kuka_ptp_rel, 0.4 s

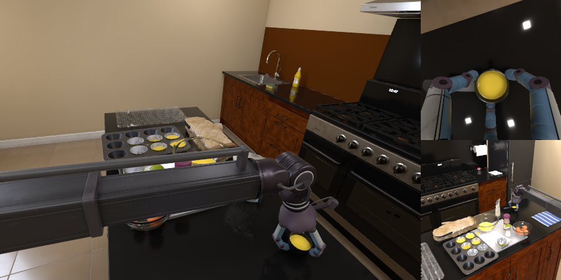R joints -40 273 258 -4 -71 133, 868 658 961, 29 15 -95, -1 -99 -16, 56, tips 0 -34 147, 32 18 147, -32 18 147. Torso joints 714. Camera 756 184 1463, -30 84 -46, 93 37 7

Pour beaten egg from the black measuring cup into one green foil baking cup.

GRIP(39.1)
SET_thumb({thumb_x 0.0, thumb_y 4.3, thumb_z -1.6})
SET_index({index_x -6.7, index_y -4.1, index_z -2.6})
SET_middle({middle_x 5.9, middle_y -3.2, middle_z -2.7})
